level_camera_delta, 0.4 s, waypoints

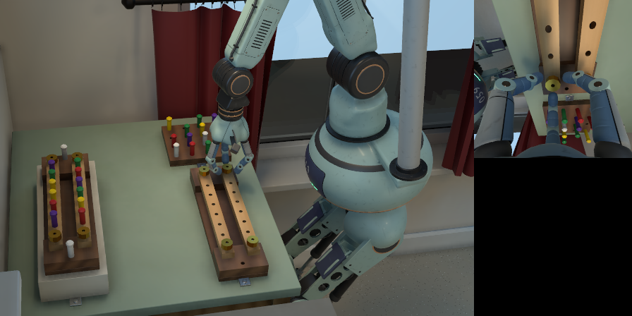R 34 1084 1456, 0 100 0, -93 0 36, 37, tips 0 -27 147, 23 13 146, -23 13 146. Base. Camera 1155, 3 59 81, 100 -5 0

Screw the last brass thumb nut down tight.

R500501500500404500499t500500499i500500500m500500499 B500500500
